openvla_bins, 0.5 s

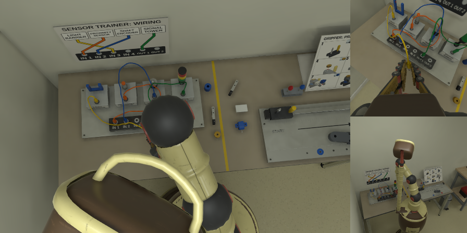R -85 90 1339, -30 -20 93, 75 -66 10, 14. Camera 1485, 0 -26 -96

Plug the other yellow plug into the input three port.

98 91 97 174 105 177 0
